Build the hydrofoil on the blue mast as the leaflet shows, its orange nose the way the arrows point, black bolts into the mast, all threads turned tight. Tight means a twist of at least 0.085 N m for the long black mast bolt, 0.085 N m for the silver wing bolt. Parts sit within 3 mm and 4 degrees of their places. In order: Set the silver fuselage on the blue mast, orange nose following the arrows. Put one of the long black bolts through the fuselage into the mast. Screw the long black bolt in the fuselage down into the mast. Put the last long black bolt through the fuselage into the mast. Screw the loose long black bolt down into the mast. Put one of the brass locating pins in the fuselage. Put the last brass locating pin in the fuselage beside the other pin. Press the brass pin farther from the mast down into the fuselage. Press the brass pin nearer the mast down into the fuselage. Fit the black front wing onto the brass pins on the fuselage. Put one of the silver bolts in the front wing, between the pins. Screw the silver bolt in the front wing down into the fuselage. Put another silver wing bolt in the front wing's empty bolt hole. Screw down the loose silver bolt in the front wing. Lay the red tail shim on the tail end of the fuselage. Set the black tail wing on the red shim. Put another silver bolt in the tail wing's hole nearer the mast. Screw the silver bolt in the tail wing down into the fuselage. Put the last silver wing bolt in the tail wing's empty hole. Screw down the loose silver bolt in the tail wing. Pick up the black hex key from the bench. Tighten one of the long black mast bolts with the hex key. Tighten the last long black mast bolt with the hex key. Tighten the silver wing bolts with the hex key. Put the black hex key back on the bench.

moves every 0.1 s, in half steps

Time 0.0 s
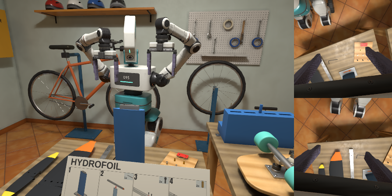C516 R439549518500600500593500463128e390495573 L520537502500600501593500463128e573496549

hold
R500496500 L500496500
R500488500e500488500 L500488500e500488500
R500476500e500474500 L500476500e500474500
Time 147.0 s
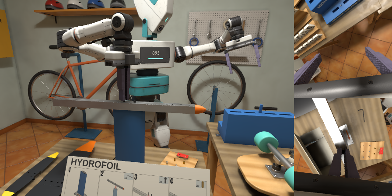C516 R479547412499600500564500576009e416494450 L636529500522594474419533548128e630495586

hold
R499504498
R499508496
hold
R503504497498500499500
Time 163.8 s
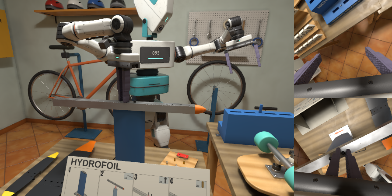C516 R479549412499600499421500561016e415487452 L636529499522594474419533548128e630495586

R502500501500380500500
R500502500502382501500
R498500499500382500500e498506499
R500500500500380500500
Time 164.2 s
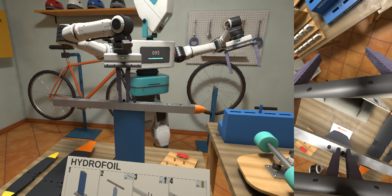C516 R479549412500600500403500477016e415489451 L636529499522594474419533548128e630495586

R500500500500380500500
R500500500500380500500
R500500500500380500500e501504498
R500500500500380500500
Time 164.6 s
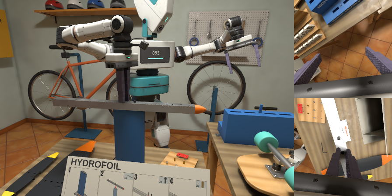C516 R479549412500600500457499410016e415491451 L636529499522594474419533548128e630495586

R502500501500380500500
R500500500502382501500
R500500500501382502500e502502499
R500500500500380500500
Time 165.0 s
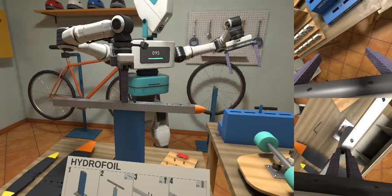C516 R479549412500600500544500410016e415492450 L636529499522594474419533548128e630495586

R500500500500380500500
R498500499500380500500
R500500500500380500500e500500500
R500500500500382500500
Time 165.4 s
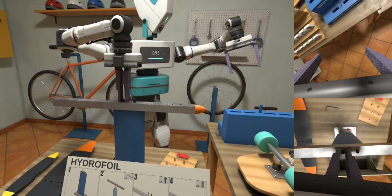C516 R479549412500600500598500478016e415493450 L636529499522594474419533548128e630495586

R500500500499382502500
R500500500499380502484
R500500500502380501500
R500500500502388501500e502500499
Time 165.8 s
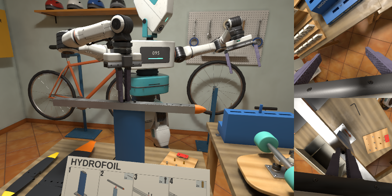C516 R479549412500600500579500561013e415495450 L636529499522594474419533548128e630495586

R500500500500430500500
hold
hold
R500500500499500502500
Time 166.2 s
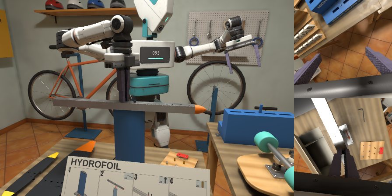C516 R479549412500600500565500576009e415495450 L636529499522594474419533548128e630495586

hold
hold
R500500500498550499500
R500500500498600499500
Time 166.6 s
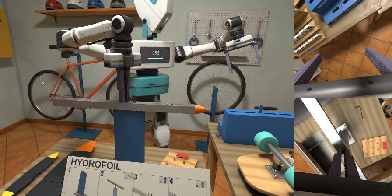C516 R479549412500600499582501558009e415495450 L636529499522594474419533548128e630495586

R500500500500618500500
R500500500501618498500e499492502
R500500500501618498500
R500500500500620500500
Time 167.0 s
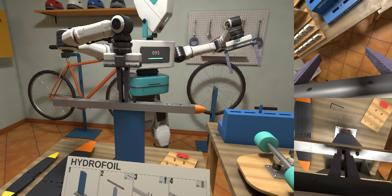C516 R479549412500600500596500473009e415494450 L636529500522594474419533548128e630495586

R500500500500620500500
R500500500498620499500e499490504
R502500501498620499500
R502500501500618500500
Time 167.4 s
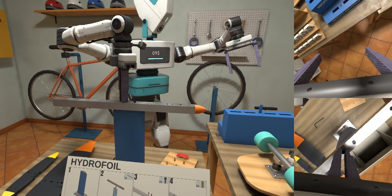C516 R479549412499600500539500408009e415492450 L636529500522594474419533548128e630496586

R502500501501618498500
R502500501499620498500e497490503
R502500499498620499500
R502500499498620499500
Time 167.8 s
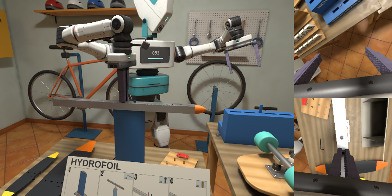C516 R479549412499600500453500412009e415491451 L636529500522594474419533548128e630495586

R501500498498620499500
R501500498498618499500e499490504
R501500498498618499500
R501500498498620499500
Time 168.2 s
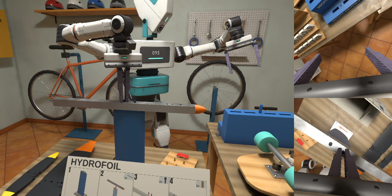C516 R479549412500600500402500481009e415489451 L636529500522594474419533548128e630495586

R501500498500620500500e499492504
R501500498500620500500
R501500498498620499500
R501500498498620499500e501486504
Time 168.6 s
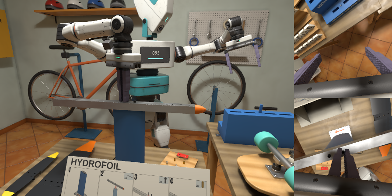C516 R479549412500600500424500565009e415488452 L636529500522594474419533548128e630495586

R501500498500620500500
R499500498500620500510
R499500498500618500507
R498500499500602500500
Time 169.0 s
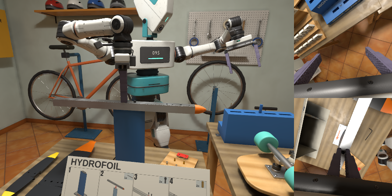C516 R479549412500600500502500600019e416486452 L636529500522594474419533548128e630495586

R500500500500520500500e501494502
R500502500500432500500
R500500500500390500500
R500500500499380502500
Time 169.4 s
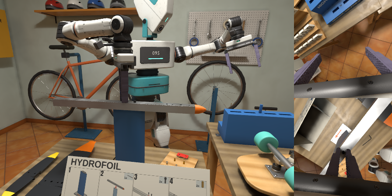C516 R479549412500600500456500590016e415486452 L636529499522594474419533548128e630496586

R500500500499380502500e499508498
R499500502500380500500
R499500502500380500500
R500502500500380500500e501504498
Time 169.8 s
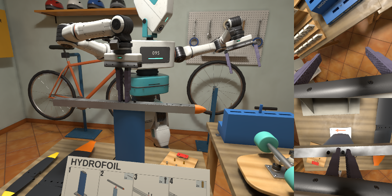C516 R479549412500600499402500521016e415489452 L636529499522594474419533548128e630495586

R501500498500382500500
R500500500500382500500
R500500500499380502500
R500500500499380502500
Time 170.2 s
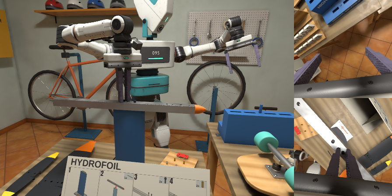C516 R479549412500600499422499437016e415490451 L636529499522594474419533548128e630495586

R500500500502380501500e501504498
R500500500502380501500
R500500500500380500500
R500500500500380500500
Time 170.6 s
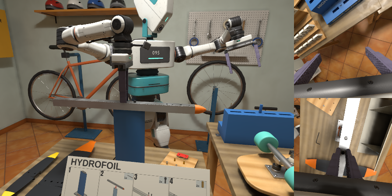C516 R479549412500600499501499400016e415492451 L636529500522594474419533548128e630495586

R500500500500382500500e500502500
R500500500500382500500
R500500500500380500500
R498500499501380502500
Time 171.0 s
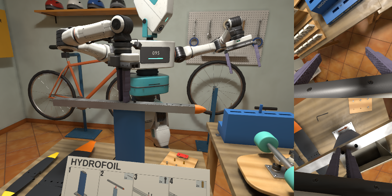C516 R479549412500600499578500438016e415493450 L636529500522594474419533548128e630495586

R500500500501380502500
R502500501500380500500e500500500
R500502500500382500500
R498500499500382500484
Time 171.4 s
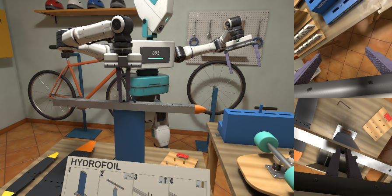C516 R479549412500600499598500522016e415494450 L636529500522594474419533548128e630495586

R500500500502380501500
R500500500500388500500
R500500500500430500500
R500500500499474502500
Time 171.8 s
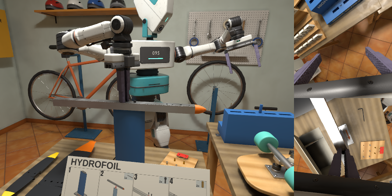C516 R479549412500600500565500576009e415496450 L636529500522594474419533548128e630495586

hold
hold
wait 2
R500500500500550500500e497492503
R500500500500600500500
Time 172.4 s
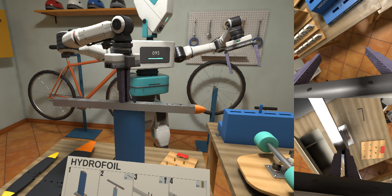C516 R479549412499600500574500567009e415495450 L636529499522594474419533548128e630495586

R500500500498618499500
R500500500498620499500e497492503
R500500500500620500500
R500500500501620498500
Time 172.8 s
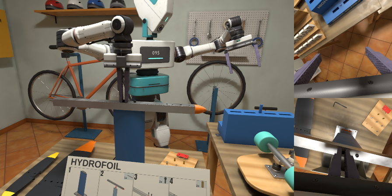C516 R479549412499600500599501484009e415494450 L636529500522594474419533548128e630495586

R500500500501620498500
R500500500500618500500e499490504
R500500500500618500500
R500500500498620499500
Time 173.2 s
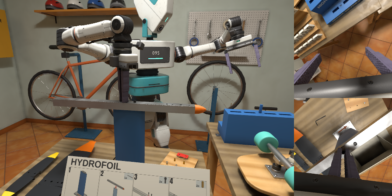C516 R479549412500600500550500413009e415492450 L636529500522594474419533548128e630495586

R500500500498620499500
R500500500500620500500e501488502
R501500498500620500500
R501500498498620499500
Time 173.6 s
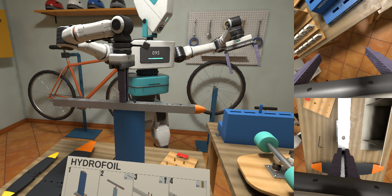C516 R479549412500600500463500407009e415491451 L636529500522594474419533548128e630495586

R501500498498620499500
R501500498498618499500e501490502
R501500498500618500500
R501500498500620500500
